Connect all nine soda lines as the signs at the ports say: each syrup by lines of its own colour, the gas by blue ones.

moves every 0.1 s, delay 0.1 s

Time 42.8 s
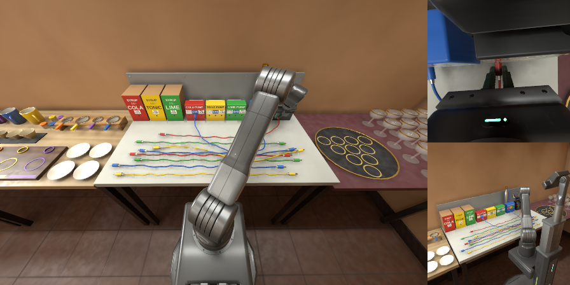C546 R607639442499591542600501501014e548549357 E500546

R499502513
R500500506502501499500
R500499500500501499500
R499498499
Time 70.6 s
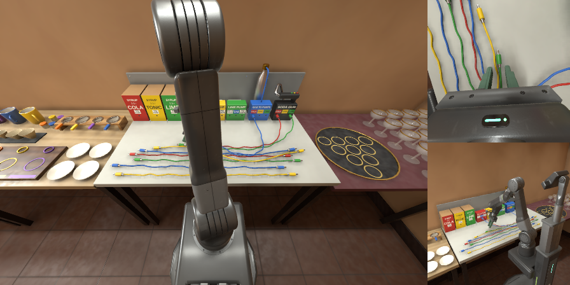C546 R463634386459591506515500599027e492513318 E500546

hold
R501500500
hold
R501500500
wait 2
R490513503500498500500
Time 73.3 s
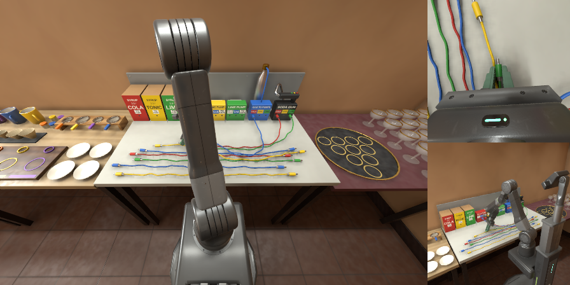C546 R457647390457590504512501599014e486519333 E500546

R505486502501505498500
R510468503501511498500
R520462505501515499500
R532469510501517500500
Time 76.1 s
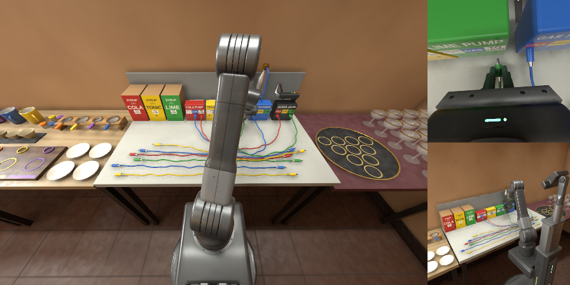C546 R549639435500590543600500501014e516527345 E500546

hold
hold
hold
hold
hold
R499499499
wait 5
R500497504501501500500
R499496509501502500500
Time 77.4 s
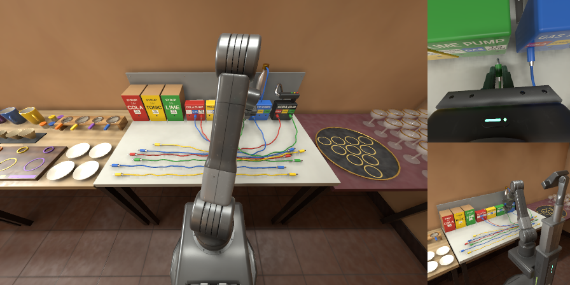C546 R549639435500590543600500501014e516527345 E500546

R499498511501501500500
R500500511
R500500511502500500500
R499500510
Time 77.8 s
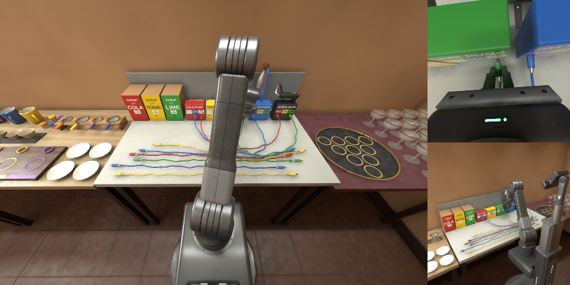C546 R549638439500590544600500499014e516529347 E500546

R500500511502500500500
R500500513
R500501515504500500500
R500502513
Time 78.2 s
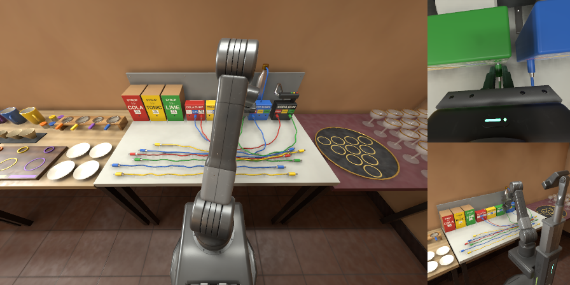C546 R549638443500589545600501499014e517530350 E500546

R500502513
R500502512
R500500505502500499500
R500498498500500499500
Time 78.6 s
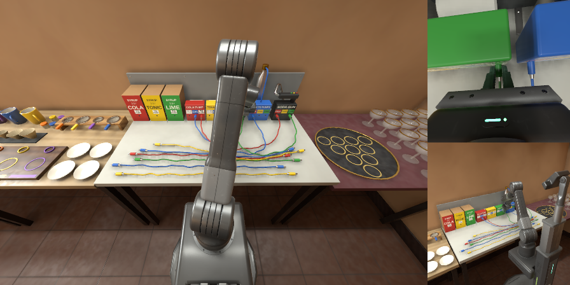C546 R549638443500589545600501499014e517530351 E500546

R500498496
R499498497500500500500
hold
hold
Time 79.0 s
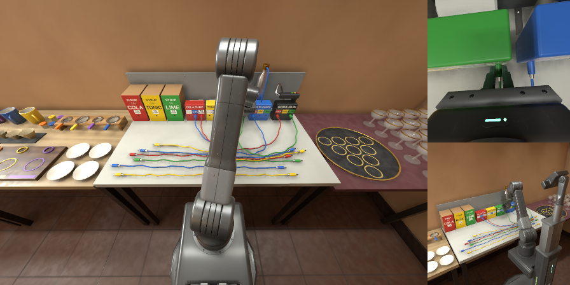C546 R549638441501590544600500499014e516530348 E500546

R499498497500500500513
hold
hold
R500498498
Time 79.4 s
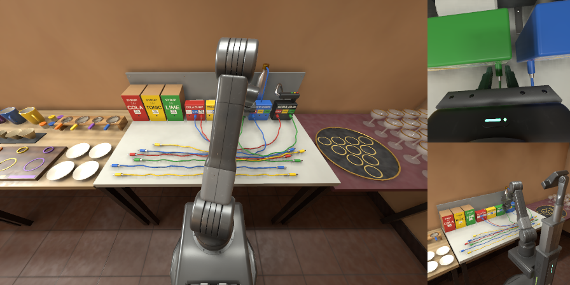C546 R549638441501590544600500499027e516529348 E500546

R500497498
R501484488500504500500
R503471476500508500500
R511469468500513500500
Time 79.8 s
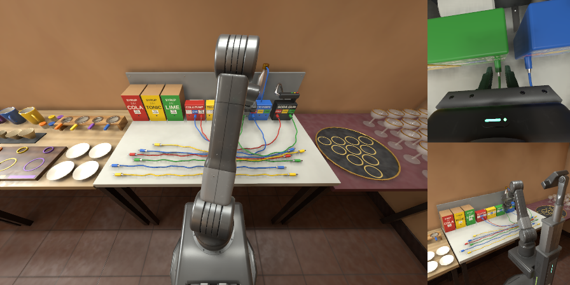C546 R549634438502590544600500495027e516528345 E500546

R520478464500517500500
R527487463500518500500
R531493463500518500500
R533496463499519500500
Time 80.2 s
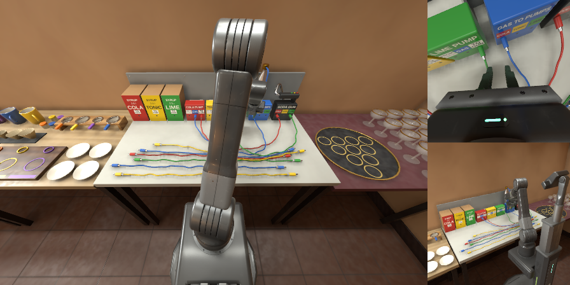C546 R559625423513590542596500471027e515519333 E500546

R532497463499519500500
R532499463500519500500
R532501462500519500500
R532504462499518500500
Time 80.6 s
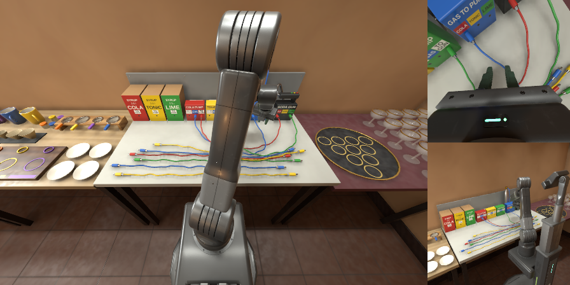C546 R573625407523590537583501445027e517516326 E500546

R532506463499518500500
R531509464500519500500
R531510464500519500500
R531511464499519500500
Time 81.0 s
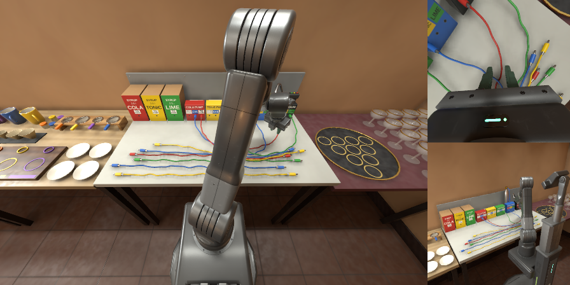C546 R587628391532590529565501424027e521516322 E500546

R530512464499518500500
R527512467499517500500
R523509472500514499500
R513505484500508499500
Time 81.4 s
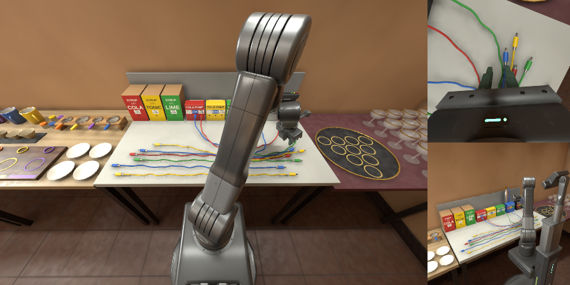C546 R600633376538591518543501410027e527517321 E500546

R503501494
hold
hold
hold
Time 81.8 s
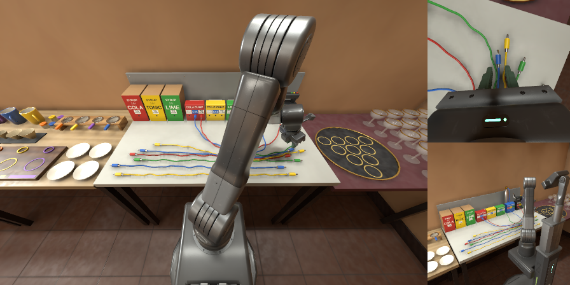C546 R602634374539591517539500408027e529517321 E500546

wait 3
R499500500
hold
R499499500
hold
R506503502500501500485
R518512507500502500500
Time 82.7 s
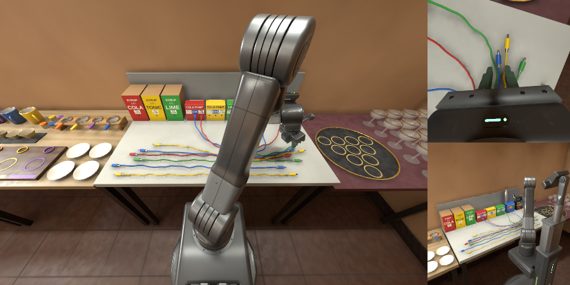C546 R602634374539591517539500408027e529517322 E500546

R526519511500502500500
R527523511500502500500
R521522509
R514521505500501499500
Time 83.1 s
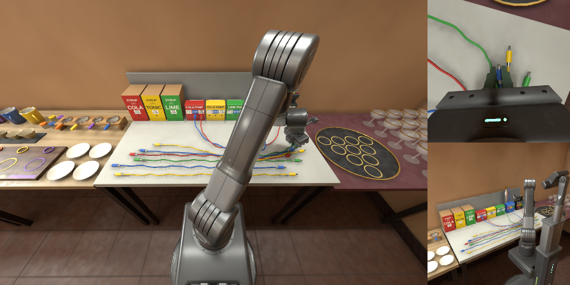C546 R613643378539591515536500407012e537524329 E500546

R508515503
hold
R499500499
R499499499
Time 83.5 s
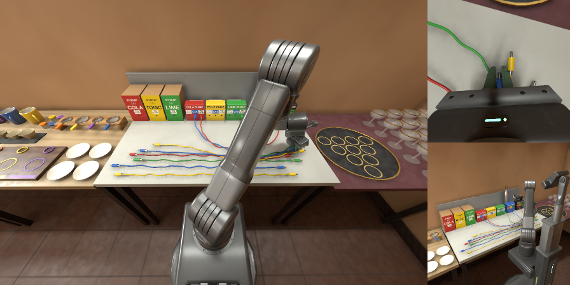C546 R616648380540591515535500406012e542528334 E500546

hold
R499499499500500500517
R499499499
hold
hold
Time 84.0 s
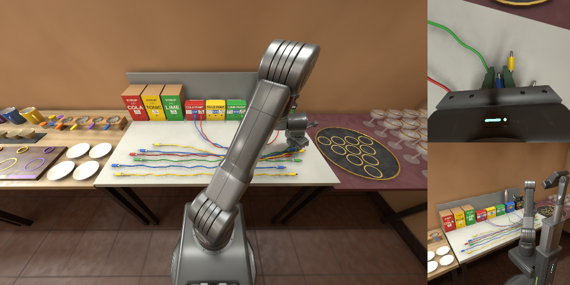C546 R616649380540591515535500406028e542528334 E500546

hold
hold
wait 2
R492499497500501500500
R485499494500502500500
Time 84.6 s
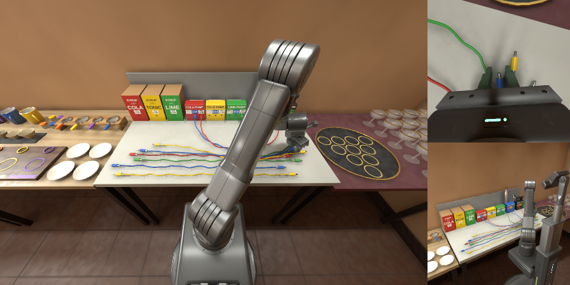C546 R616649379540591515535500406029e542528334 E500546

R482499492500502500500
R483500493
R489499496
R496499498
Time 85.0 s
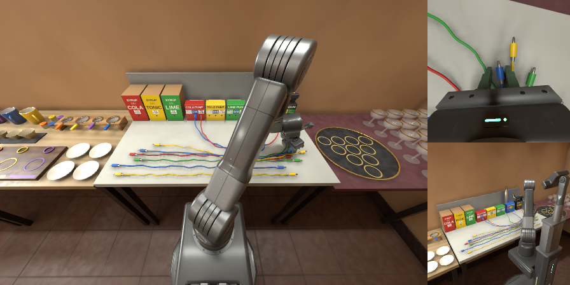C546 R609649377540591514533500406029e539526332 E500546

hold
hold
R499499499500500500471
hold
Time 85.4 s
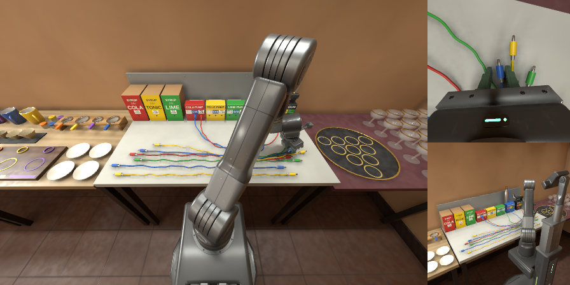C546 R609649377540591514533500406029e539526332 E500546

hold
hold
hold
hold
hold
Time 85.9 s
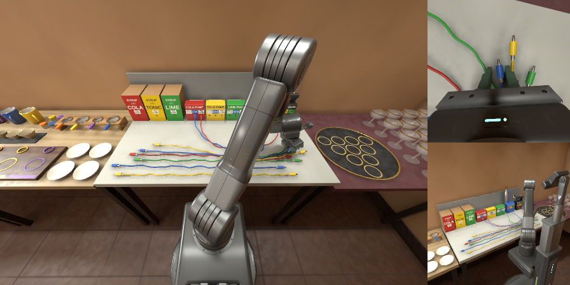C546 R609649377540591514533500406029e539526332 E500546

hold
hold
R498489500500497500500
R496474499500492500500
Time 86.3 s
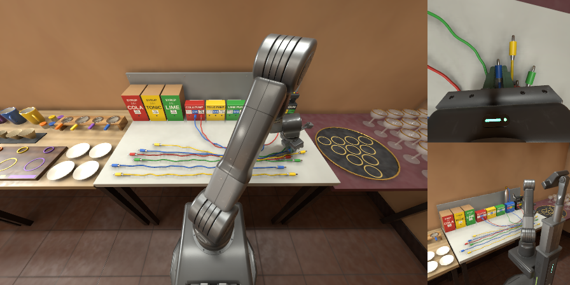C546 R609648377540591514533500406014e539526332 E500546

R492466502500488500500
R489466508500485500500
R486473517500483500500
R483482525500482500500
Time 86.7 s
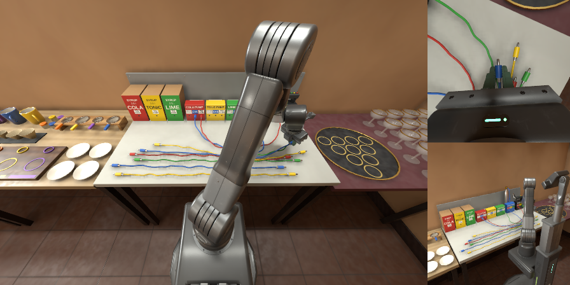C546 R605635380536591521551500414014e532520325 E500546

R482489530500482500500
R481493532500482500500
R481495532500482500500
R481496531500482500500
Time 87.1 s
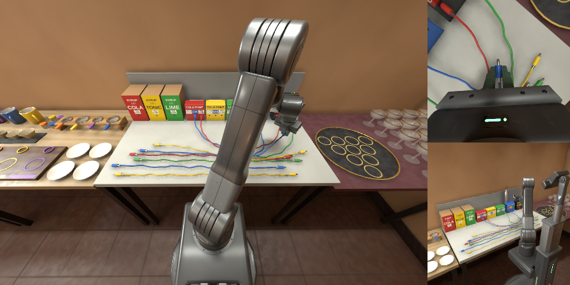C546 R598630393530591530572499431014e528519325 E500546

R481498531501483500500
R481499532501483501500
R481501531500482501500
R481503531500482500500
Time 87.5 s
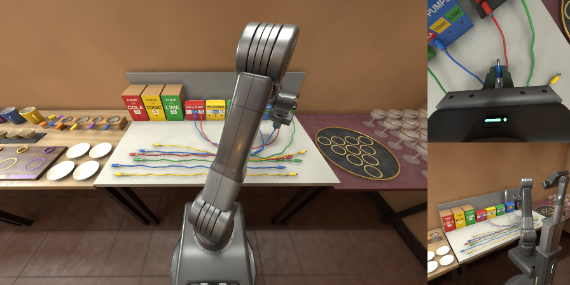C546 R590630407520591537588500452014e528521330 E500546

R481505531500483500500
R481506531500483500500
R482506529501483500500
R485507528501484500500
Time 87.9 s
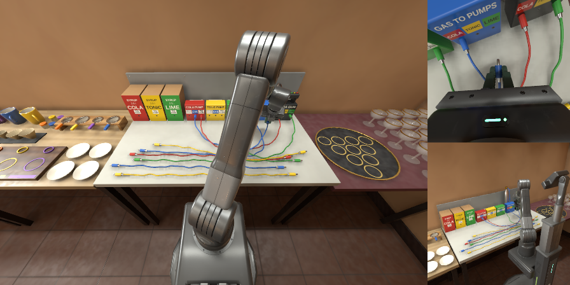C546 R582633421510591541597500477014e528525337 E500546

R489508523500486500500
R493508519500489500500
R497508515500492500500
R499509514500495500500
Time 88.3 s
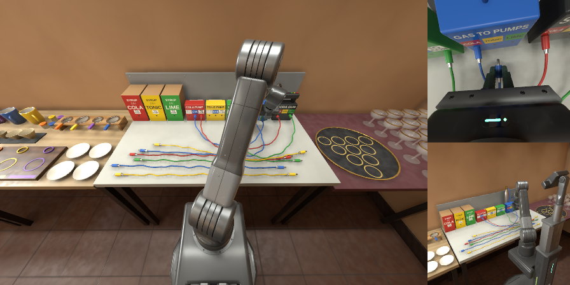C546 R578637431502591542600500496014e530530344 E500546

R499506511
R499503505501499500500
hold
hold
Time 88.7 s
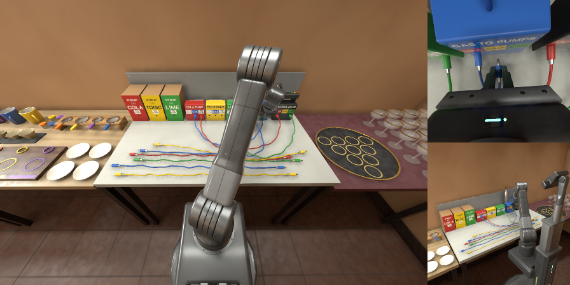C546 R578639435500591542600500500014e531533348 E500546

hold
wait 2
R498499505499499500500
R497498511499498500500
R498499513
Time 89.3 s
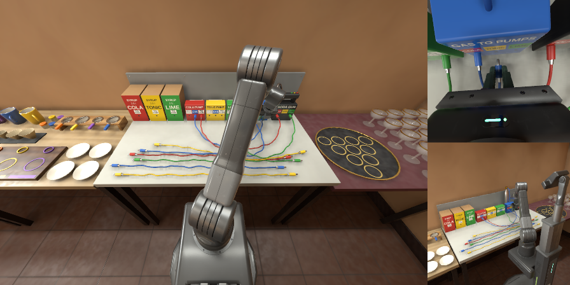C546 R578639436500591542600500500014e531534349 E500546

R499499511
R499499510501500500500
R499500510502500500500
R499501512
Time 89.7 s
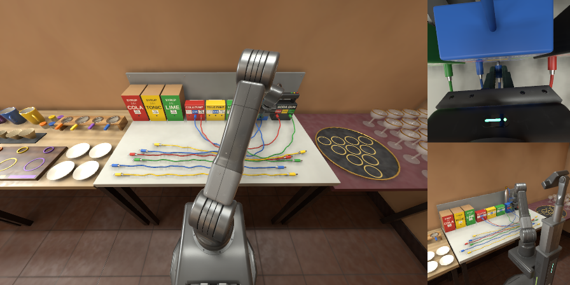C546 R578639440499591541600500501014e532537352 E500546

R499501511502500500500
hold
hold
R499500505501500499500
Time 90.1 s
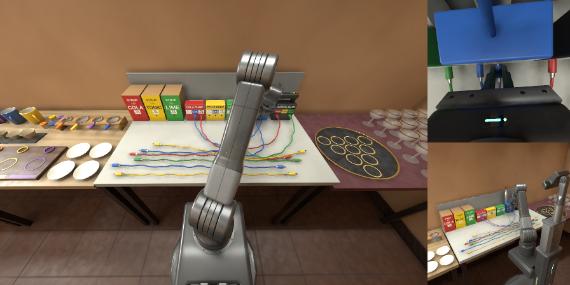C546 R578639442499591541600500502014e532538354 E500546

R499499502500500499500
R499499501500500500500
hold
hold
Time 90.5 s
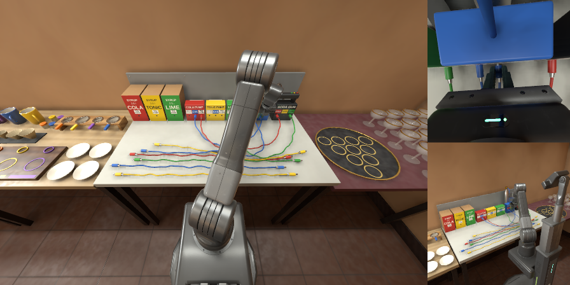C546 R578639441499591540600500501014e532537353 E500546

R499499502501500500510
R499499502501500500509
hold
hold
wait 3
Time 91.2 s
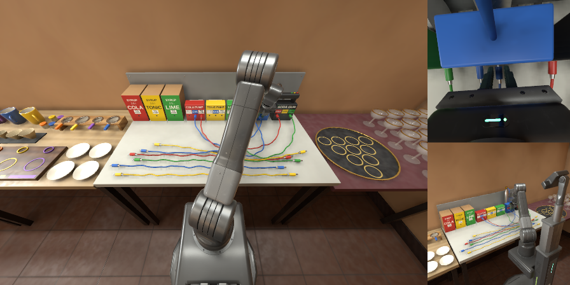C546 R578639442499591541600500501023e532538353 E500546

hold
hold
R499500495501501500500
R499501492
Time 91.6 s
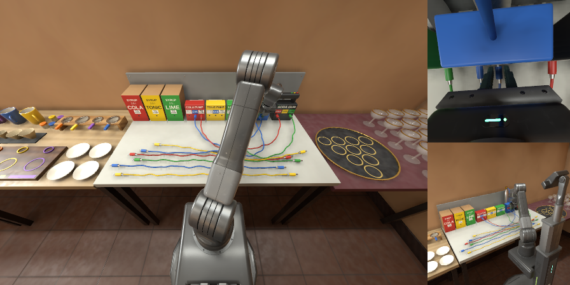C546 R578639442499591541600500501023e532537353 E500546

R499501493
R499500497500501500500
hold
hold
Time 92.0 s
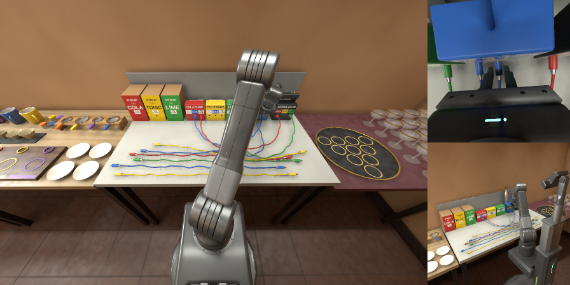C546 R578640440500591542600500500023e532536352 E500546

R499499499500500500477
hold
hold
hold
hold
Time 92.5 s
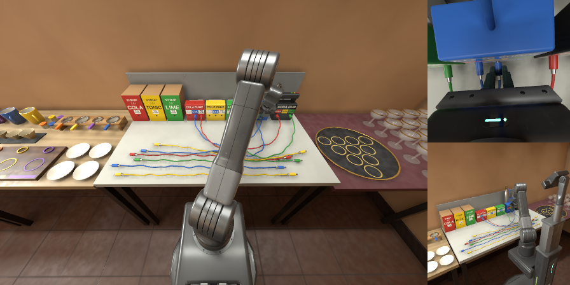C546 R578640440500591542600500500014e532536352 E500546

hold
R500500499501499499500
R500500500
R499501504502500500500
R499502509
R499502515502500500500
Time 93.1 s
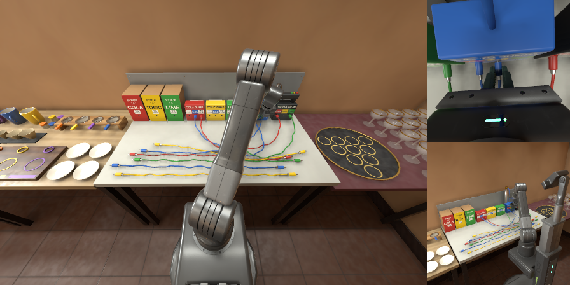C546 R578640440500590543600500501014e532536352 E500546

R500503519503500500500
R500503517
R500503514
R500501507501500499500
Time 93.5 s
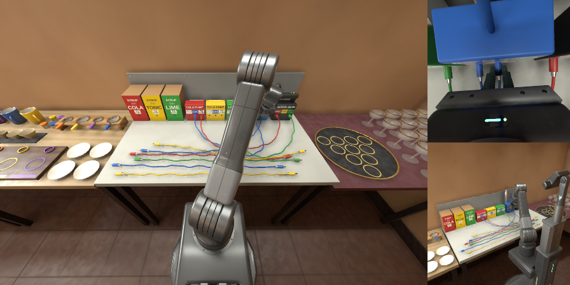C546 R578640443499590543600501501014e532538355 E500546

R500499500500500499500
R499499498500500499500
hold
R498499500500500500500
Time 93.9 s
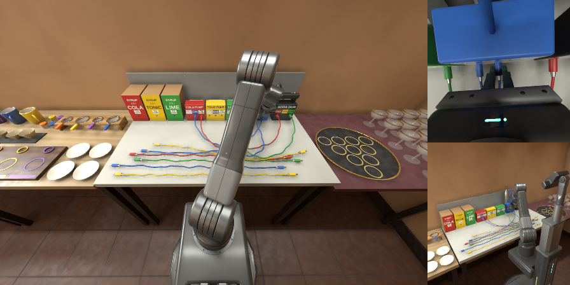C546 R578640441500591542600500501014e532537352 E500546

hold
hold
R499499499
R499499497
hold
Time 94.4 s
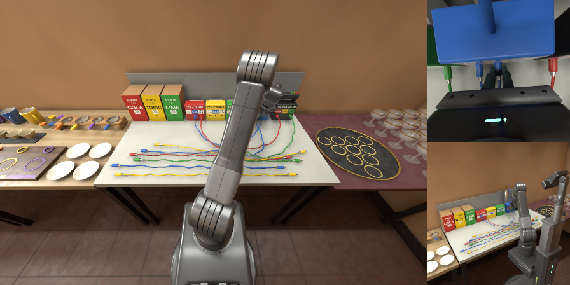C546 R578640441500591542600500501014e532537352 E500546

hold
R499499497500500500513
hold
hold
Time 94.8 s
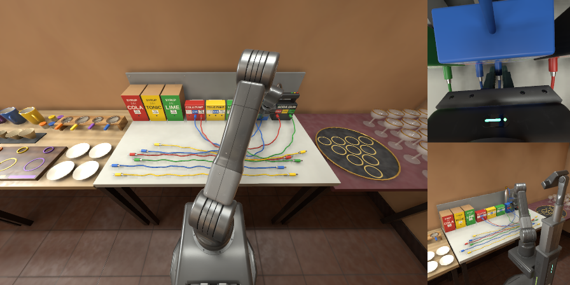C546 R578640441500590543600500500018e532537352 E500546

hold
R498491493499499500500
R497475482500496500500
R487467475500493500500
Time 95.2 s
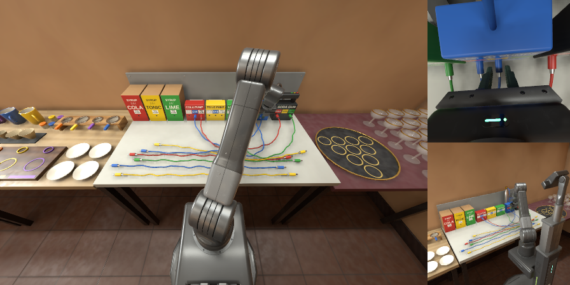C546 R577637438499591542600500502027e531536351 E500546

R470474473500490500500
R455485477500488500500
R450492479500487500500
R448495481500487500500
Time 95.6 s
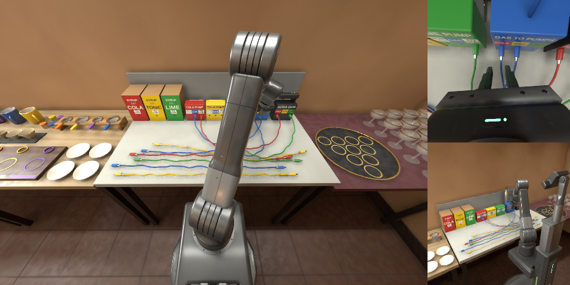C546 R564628428493591542598500517027e525525340 E500546

R448496481500487500500
R448496481499487500500
R448496481499488501500
R448497481500488501500
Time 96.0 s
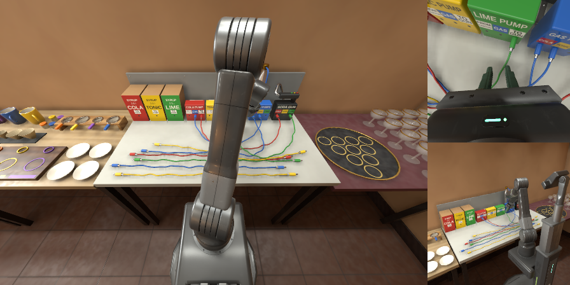C546 R541626420485591539593500536027e516519331 E500546

R448497480500487500500
R448497481500487500500
R448498481500487500500
R449499481500487501500
